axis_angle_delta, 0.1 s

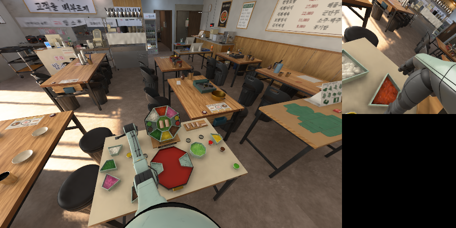R 721 345 900, 0 0 -100, 92 40 0, 114, tips 20 -11 148, 30 123 150, 8 123 150, -13 48 79. Base. Head 1 40. Camera 115 2 1684, 77 1 -64, 2 -100 0

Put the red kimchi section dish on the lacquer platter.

position: 0.1 0.1 -0.8; gripper: 11.4; thumb: 0.0 0.0 0.0; index: 0.0 0.0 0.0; middle: 0.0 0.0 0.0; ring: 0.0 0.0 0.0
base: 0.0 0.0 0.0
head: 0.0 0.2
